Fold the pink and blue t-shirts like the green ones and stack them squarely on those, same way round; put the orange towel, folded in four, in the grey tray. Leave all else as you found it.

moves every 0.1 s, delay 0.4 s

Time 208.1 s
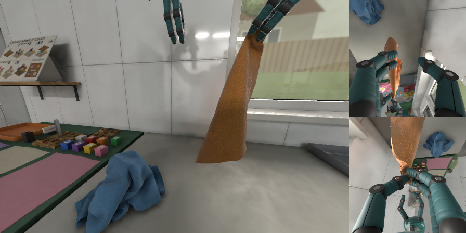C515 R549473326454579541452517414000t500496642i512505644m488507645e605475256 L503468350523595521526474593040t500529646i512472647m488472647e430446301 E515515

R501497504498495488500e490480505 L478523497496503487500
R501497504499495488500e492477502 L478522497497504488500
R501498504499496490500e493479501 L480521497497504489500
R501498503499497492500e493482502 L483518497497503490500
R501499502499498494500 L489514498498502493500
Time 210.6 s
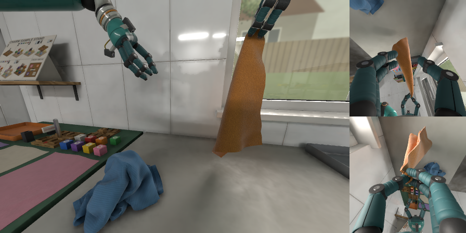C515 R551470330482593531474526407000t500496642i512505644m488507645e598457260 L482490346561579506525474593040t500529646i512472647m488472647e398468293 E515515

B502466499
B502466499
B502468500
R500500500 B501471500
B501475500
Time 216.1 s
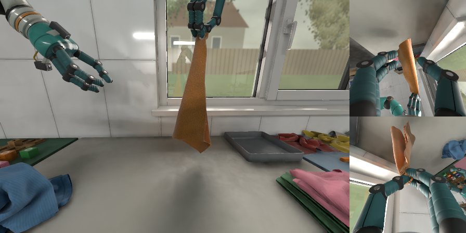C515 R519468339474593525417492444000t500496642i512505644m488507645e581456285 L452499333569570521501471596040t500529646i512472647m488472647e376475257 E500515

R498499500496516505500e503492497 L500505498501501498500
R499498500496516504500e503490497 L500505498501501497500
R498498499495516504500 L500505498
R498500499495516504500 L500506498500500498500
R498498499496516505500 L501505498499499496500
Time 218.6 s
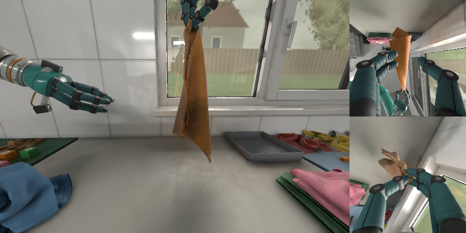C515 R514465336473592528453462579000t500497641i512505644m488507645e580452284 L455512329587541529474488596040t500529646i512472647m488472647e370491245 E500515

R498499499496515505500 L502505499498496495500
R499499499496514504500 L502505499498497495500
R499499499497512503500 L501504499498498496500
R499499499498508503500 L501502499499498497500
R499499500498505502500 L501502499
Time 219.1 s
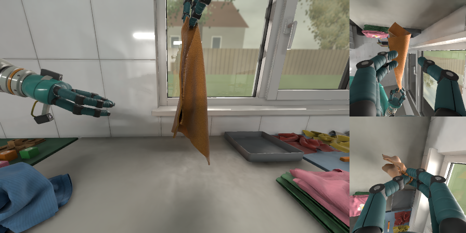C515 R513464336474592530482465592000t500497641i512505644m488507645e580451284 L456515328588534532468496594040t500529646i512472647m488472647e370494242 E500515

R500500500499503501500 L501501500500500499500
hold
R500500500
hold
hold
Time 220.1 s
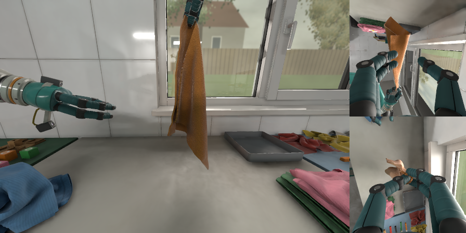C515 R512463335474592530500469595000t500497641i512505644m488507645e579451284 L456516328589530534464500593040t500529646i512472647m488472647e370497241 E500515

hold
hold
hold
L502501498500498499500
L505502496500497499500
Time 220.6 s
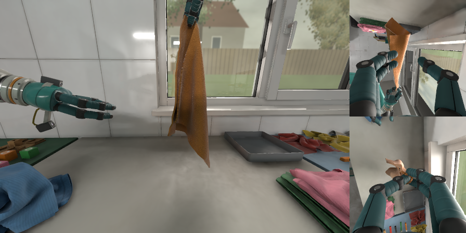C515 R512463335474592530500469595000t500497641i512505644m488507645e579451284 L456516328589530534464500593040t500529646i512472647m488472647e370497241 E500515

L510505494501495498500
L515507491502493497500
L519509489503491496500
L521509487504489496500
L522509487504489496500
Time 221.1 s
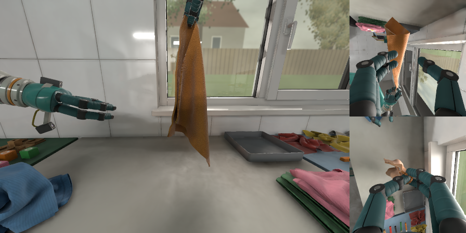C515 R512463335474592530500469595000t500497641i512505644m488507645e579451284 L458517327588529537461500592040t500529646i512472647m488472647e369497240 E500515

L523509486503489496500t500501500i500499500m500499500
L523509486503489495500
L521508487503488495500
L521509488503488495500
L522510488503489496500
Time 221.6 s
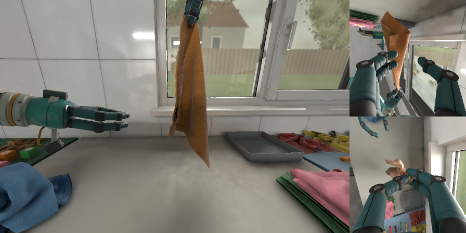C515 R512463335474592530500469595000t500497641i512505644m488507645e579451284 L469522321582520554445498583040t500529646i512472647m488472647e368495239 E500515

L522511488503489496500
L522509490504489496500
L522507499503492497500
L521505509501496499500
L517502516500498500500
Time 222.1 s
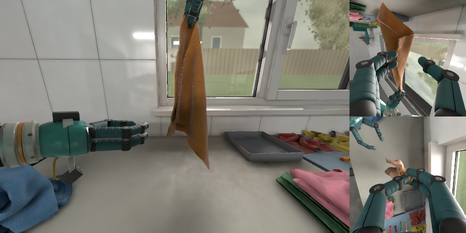C515 R512463335474592530500469595000t500497641i512505644m488507645e579451284 L481526314570510571429499570041t500530646i512471647m488471647e374499248 E500515

L513501515e514502514
L509501511e509500510
L505501507e505500506
L502501503e502501503
Le500499501
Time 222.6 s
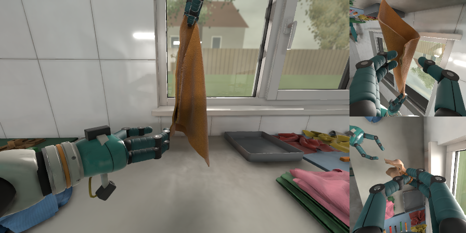C515 R512463335474592530500469595000t500497641i512505644m488507645e579451284 L491529317562505578422500562041t500530646i512471647m488471647e384509255 E500515

hold
hold
L500501500
hold
hold
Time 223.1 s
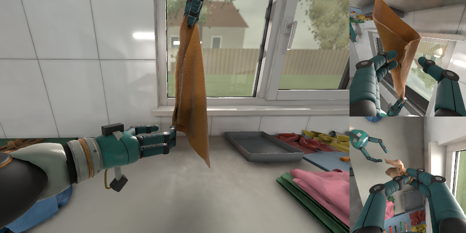C515 R512463335474592530500469595000t500497641i512505644m488507645e579451284 L493529320562505578422500562041t500530646i512471647m488471647e386509257 E500515

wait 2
L502500502
L504501505
L508502509
L511502513t500499500i500501500m500501500
L511502515
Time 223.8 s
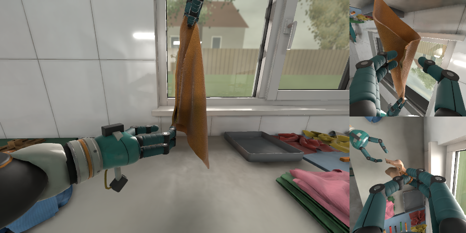C515 R512463335474592530500469595000t500497641i512505644m488507645e579451284 L493530320562505578422500562041t500530646i512471647m488471647e386509257 E500515

L511502514
L508503510
L506502506
L502500503
L501499501
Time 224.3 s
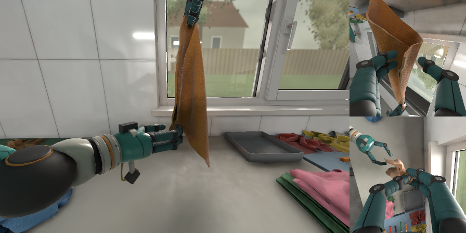C515 R512463335474592530500469595000t500497641i512505644m488507645e579451284 L499531327562505578422500562040t500529646i512472647m488472647e391511262 E500515

hold
Lt500497500i500503500m500504500
Lt500494499i500504499m500504499
Lt500497500i500503500m500503500
Lt500494498i500504499m500504499
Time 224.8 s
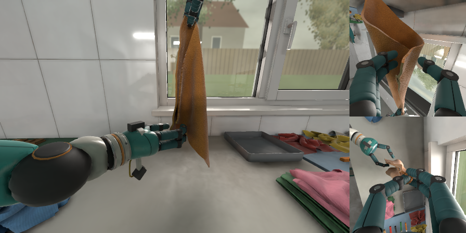C515 R512463335474592530500469595000t500497641i512505644m488507645e579451284 L500531328562505578422500562040t500529646i512472647m488472647e393512263 E500515

Lt500498500i500502500m500502500
Lt500496500i500502500m500502500
Lt500490497i500507498m500508498
Lt500499500i500501500m500501500
Lt500494498i500505499m500505499
Lt500502502i500500501m500500501
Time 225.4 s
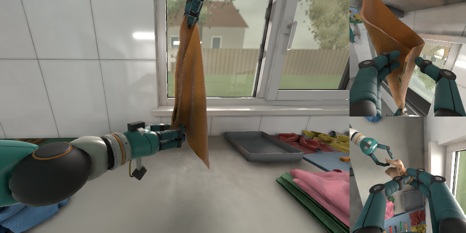C515 R512463335474592530500469595000t500497641i512505644m488507645e579451284 L500531328562505578422500562028t500522645i512477646m488477646e393512263 E500515

Lt500503501i500499501m500499501
Lt500495499i500504499m500504499
Lt500500501i500501501m500501501
Lt500497499i500503499m500503499
Lt500492497i500507498m500507498
Lt500501501i500500501m500500501
Lt500496499i500503499m500503499
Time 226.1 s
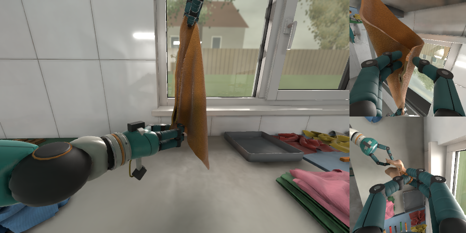C515 R512463335474592530500469595000t500497641i512505644m488507645e579451284 L500531328562505578422500562016t500516644i512483646m488483646e393512263 E500515

Lt500490496i500508497m500509497
Lt500482491i500515494m500515494
Lt500482491i500514494m500515494
Lt500484492i500513495m500513495
Li500513495m500514494
Lt500484491i500514495
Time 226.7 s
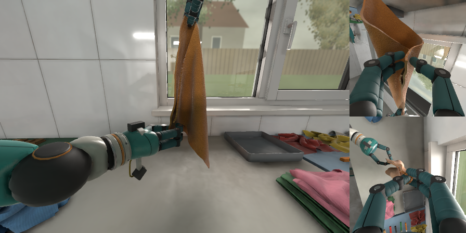C515 R512463335474592530500469595000t500497641i512505644m488507645e579451284 L500531328562505578422500562001t500508642i512490643m488490644e393512263 E500515

Lt500483491
Li500514494m500515494
hold
Li500515493
Lt500482490
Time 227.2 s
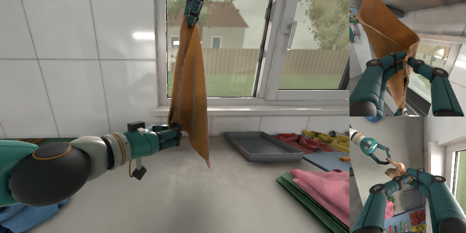C515 R512463335474592530500469595000t500497641i512505644m488507645e579451284 L500531328562505578422500562000t500507642i512491644m488491644e393512263 E500515

Lm500516493
hold
hold
hold
hold
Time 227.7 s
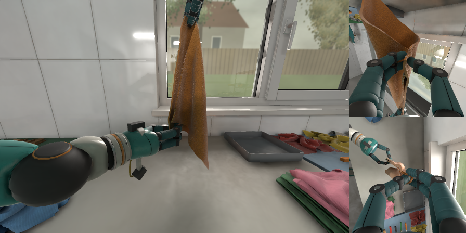C515 R512463335474592530500469595000t500497641i512505644m488507645e579451284 L500531328562505578422500562000t500507642i512491644m488491645e393512263 E500515

hold
hold
hold
hold
hold
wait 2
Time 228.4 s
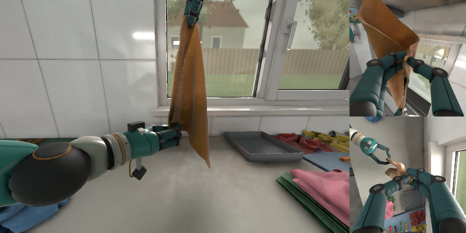C515 R512463335474592530500469595000t500497641i512505644m488507645e579451284 L500531328562505578422500562000t500507642i512491644m488491645e393512263 E500515

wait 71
R501500500 L498499500500501501500
R503499499 L496498499500501503500
R507499498501499501500 L492495498499501506500
R510499497502499502500 L489492498499502509500
R512499496502499503500 L486488498499503511500e486460506
R513499495501499503500 L485487498498504512500
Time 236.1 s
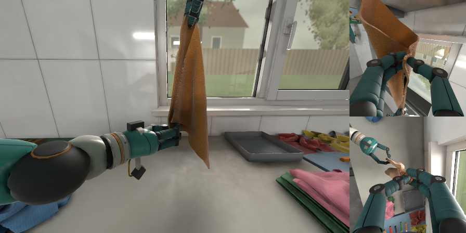C515 R513463335474592530500469595000t500497641i512505644m488507645e580451284 L499531328563506578422498563000t500507642i512491644m488491645e392510263 E500515

R514500495501499503500 L485486498498504513500
R513501495502499503500 L485486497498504513500
R512503495502499503500e519505493 L486485497498504513500
R512503495502498503500 L486485497498504513500
R511504496502498503500 L486485498498504514500
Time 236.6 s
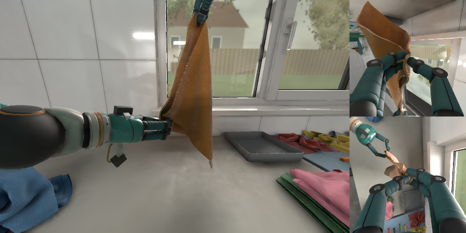C515 R519463333469589532500466594000t500497641i512505644m488507645e588454282 L492525327564521574428484567000t500506642i512491644m488491645e385490265 E500515

R511505496501499503500 L487486498498504513500t500482490
R511506495501499503500 L488485498498504513500
R510507495502499504500 L488486497498504513500
R510508495502498504500 L488485497498503514500i500516493
R510508495502498503500 L489486498498503514500
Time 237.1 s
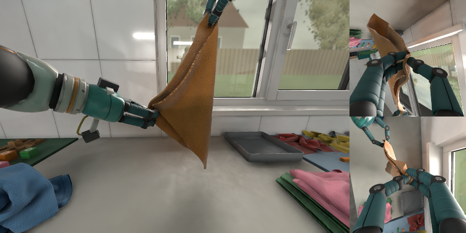C515 R525465330463586535499462593000t500497641i512505644m488507645e598458279 L484517325562541568440469573000t500506642i512491644m488491645e382467263 E500515

R509509495502499503500 L489486498498504513500
R508511495502499503500 L490486498498504513500
R508512495502499503500 L491486498498504513500
R507513495501499503500 L492487498498504513500
R507513495501498503500 L492487498498503514500
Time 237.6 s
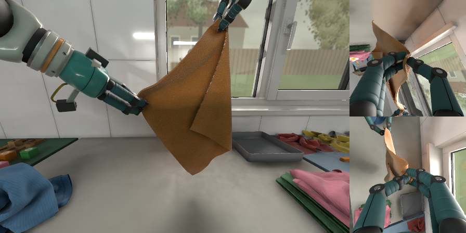C515 R530470328456582537499458591000t500497641i512505644m488507645e607464274 L477510323554557562454458578000t500506642i512491645m488491645e385444259 E500515

R506514494502498503500 L493487498498503514500e525459489
R505515494502499503500e508506492 L494487498498503513500e524466489
R504516495502499503500e513512489 L494487498498503513500e521472489
R504520495502499503500 L494489498497504514500e515481492
R503515495502498504500 L496486498498504513500e509488493
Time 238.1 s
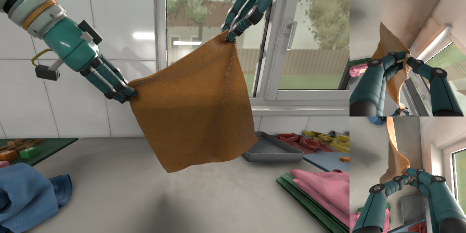C515 R534477325452579538499456590000t500497641i512505644m488507645e614472268 L473504322543570557470452582000t500506642i512491645m488491645e395423253 E500515

R502517495502498504500 L497487498498504513500e505495498
R501518495502499503500t500516491 L497488498498504513500e503499501
R501515495502499502500 L498490498498503512500e500502503
R500514496501499502500 L499492498499503510500e500504505
R500511497501499502500m500484492 L499494499499502507500e500503504
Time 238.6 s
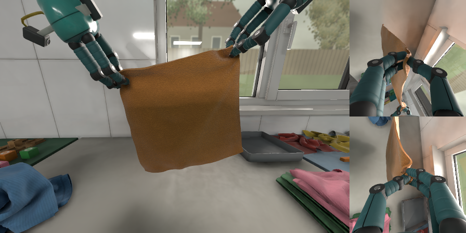C515 R535486322446574540500452588000t500497641i512505644m488507645e621478262 L470496321529580552487449585000t500506642i512491645m488491645e402414249 E500515

R500506498t500516490 L500495499500501505500e500501502
R500504499
hold
hold
L499500500
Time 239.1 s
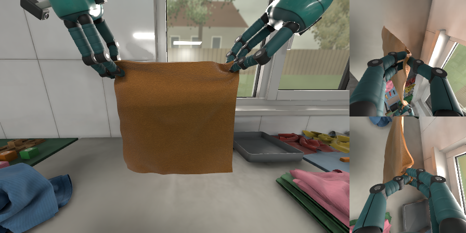C515 R535492320443571541500450587000t500497641i512505644m488507645e624483258 L469493320518585550500450586000t500506642i512491645m488491645e402415251 E500515

hold
L500500500
hold
hold
hold
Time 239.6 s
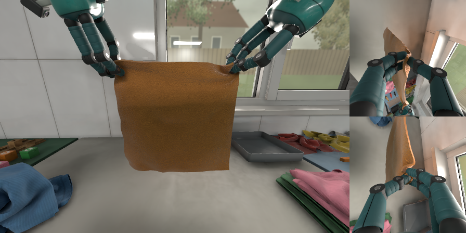C515 R535492320443571541500450587000t500497641i512505644m488507645e624483258 L469492320517585550500450586000t500506642i512491645m488491645e402415251 E500515

hold
hold
hold
hold
hold
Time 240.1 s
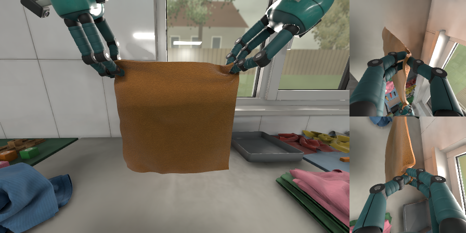C515 R535492320443571541500450587000t500497641i512505644m488507645e624483258 L469492320517585550500450586000t500506642i512491645m488491645e402415251 E500515

hold
hold
hold
hold
hold
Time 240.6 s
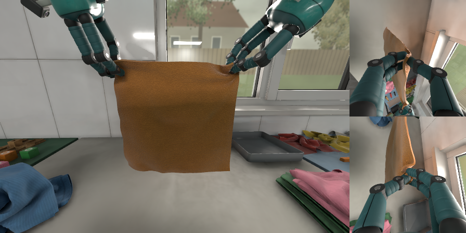C515 R535492320443571541500450587000t500497641i512505644m488507645e624483258 L469492320517585550500450586000t500506642i512491645m488491645e402415251 E500515

hold
hold
hold
hold
hold
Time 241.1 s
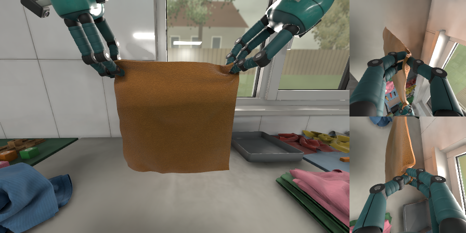C515 R535492320443571541500450587000t500497641i512505644m488507645e624483258 L469492320517585550500450586000t500506642i512491645m488491645e402415251 E500515

hold
hold
hold
hold
hold
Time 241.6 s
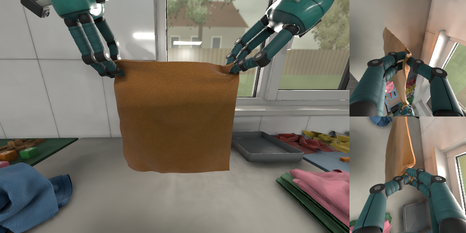C515 R535492320443571541500450587000t500497641i512505644m488507645e624483258 L469492320517585550500450586000t500506642i512491645m488491645e402415251 E500515

hold
hold
hold
hold
hold
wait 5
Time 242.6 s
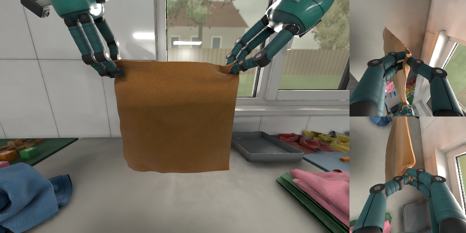C515 R535492320443571541500450587000t500497641i512505644m488507645e624483258 L469492320517585550500450586000t500506642i512491645m488491645e402415251 E500515

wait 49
R500501498 L500501498499500500500
R500503495498500500500 L500503495498500500500e496506503
R500506490497500500500 L500506490497500500500e491509503
R500509486496500500500 L499509486496500500500
R500510482494500500500 L500510483494500500500
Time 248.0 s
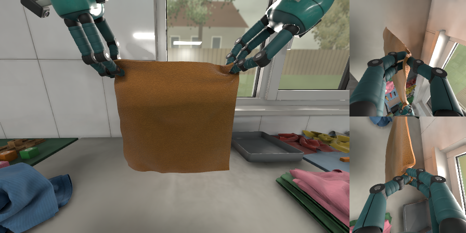C515 R535493320443571541500450587000t500497641i512505644m488507645e624483258 L469493320517585549500450587000t500506642i512491645m488491645e402415251 E500515

R501513480493500500500 L500512480493500500500
R501513480493500500500 L500513480493500500500
R500513482494500500500 L500513482494500500500m500517492
R500514492495500500500 L500515492495500500500
R500516504496500500500 L500516504496500500500
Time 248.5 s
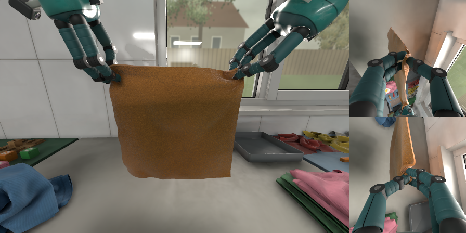C515 R535497313443574535500457590000t500497641i512505644m488507645e626484255 L469497313517589542500457590000t500506642i512491645m488491645e399418251 E500515

R500515515 L500515515e508504512
R500512521 L500512521
R500510523 L500509522
R499508523501500500500 L500508523
R500509523501500500500 L500509523502500500500
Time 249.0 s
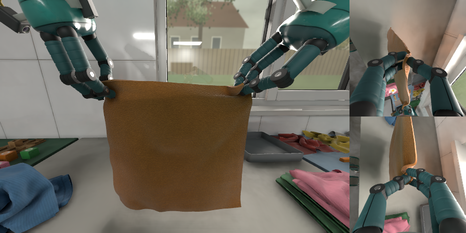C515 R535505309443577529500465594000t500497641i512505644m488507645e626487254 L469505309517592534500465594000t500505642i512491645m488491645e401420255 E500515

R500509523502500500500 L500510523
R500509523 L500509523502500500500e507507511
R500510523502500500500 L500510522e508507511
R500511522 L499511521502500500500e508508511
R500514521502501500500 L499513521502500500500e507510512
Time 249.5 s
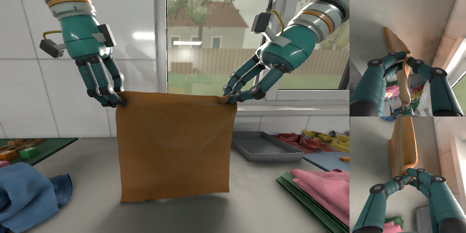C515 R535510321443577529500465594000t500497641i512505644m488507645e622491259 L469510321517592535500464593000t500505642i512491645m488491645e404424262 E500515

R500514520 L500515521502500500500e507510512
R500514519502500500500 L500515520502500500500e507510511
R500514519503500500500 L500514519503500500500
R500516519 L500515518t500482490
R500518518502500500500 L500517518502500500500
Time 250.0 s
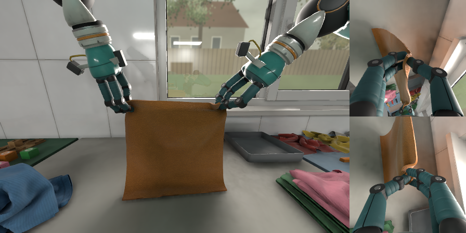C515 R535517333443576531500462593000t500497641i512505644m488507645e617495263 L469517333517591538500462592000t500506642i512491645m488491645e409430269 E500515

R500516519502500500500 L500516519
R500516519502501500500 L500516519502500500500
R499515519503501500500 L500516519503500500500
R500516519 L500516518e509512509
R500516519502500500500 L499515518502500500500e509513509
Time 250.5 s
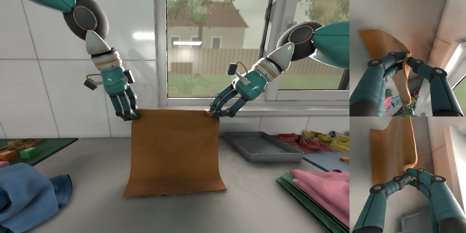C515 R535525344443575534499459591000t500497641i512505644m488507645e612499266 L469525344517590541500459591000t500505642i512491645m488491645e412437275 E500515

R500516519502500500500 L500516519502500500500e508515509
R500516518502500500500 L500516519503500500500e508516509
R500516519502500500500 L500516519e507517509
R500515519503501500500 L499515519502500500500e507517508
R500517518 L500517518502500500500
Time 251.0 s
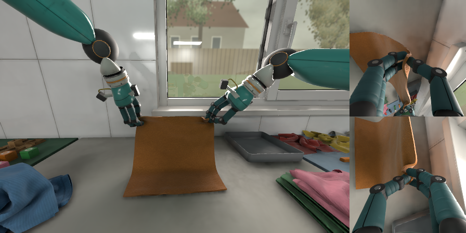C515 R535534354443574536500455590000t500497641i512505644m488507645e605503270 L469534354517588544500455590000t500505642i512491645m488491645e417445280 E500515

R500514519502500500500 L500514519503500500500
R500514517502500500500 L499514517502500500500
R499512514502500500500 L500513514502500500500
R500508510 L500508510
R500505506501501500500 L500505506
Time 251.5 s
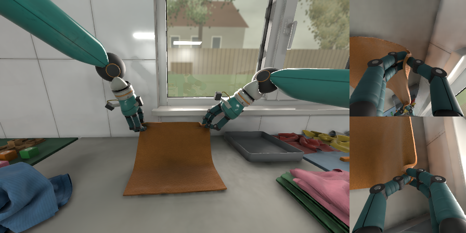C515 R535542364443572539500452588000t500497641i512505644m488507645e597506274 L469542364517586547500452588000t500505642i512491645m488491645e421455285 E500515

R500503503501501500500 L500502503
hold
hold
hold
hold
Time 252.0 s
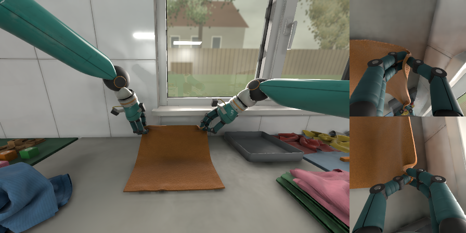C515 R535547370443571541500450587000t500497641i512505644m488507645e593507276 L469547370517585549500450587000t500505642i512491645m488491645e423461287 E500515

hold
hold
hold
hold
hold
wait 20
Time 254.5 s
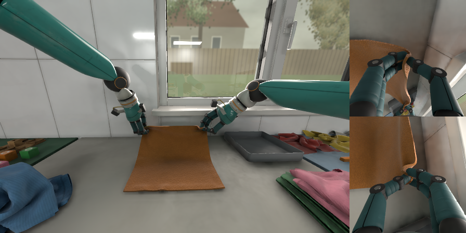C515 R535547370443571541500450587000t500497641i512505644m488507645e593507276 L469547370517585549500450587000t500505642i512491645m488491645e423461287 E500515

hold
hold
hold
hold
hold
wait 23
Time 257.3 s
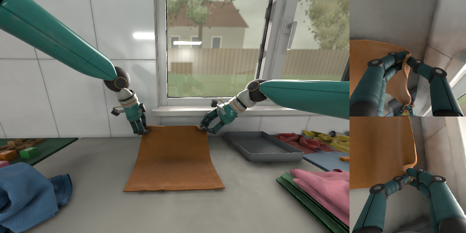C515 R535547370443571541500450587000t500497641i512505644m488507645e593507276 L469547370517585549500450587000t500505642i512491645m488491645e423461287 E500515

hold
R500499498 L500499498
R500498495501500500500 L500499495501500500500
R501497490502500500500 L500497490502500500500
R501496486502500500500 L500496485502500500500
R501495482502500500500 L500495482502500500500
R501495480503500501500 L500496479503500500500e491485493
R501497479503500501500 L500496478503500500500
R500498478503499500500e519501485 L500498478503500500500
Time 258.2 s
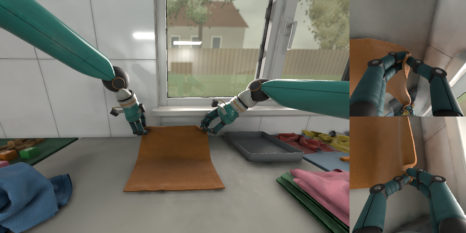C515 R535546366443570543500448586000t500497641i512505644m488507645e597508273 L469546366517584551500448585000t500505642i512491645m488491645e422456286 E500515

R500500478503499500500 L499501477503500500500
R500501479504500500500 L500502478503500500500
R500503479504500500500 L500504478504500500500
R500505479504500501500 L501505479504500500500
R501507480504500501500 L500506479504500499500
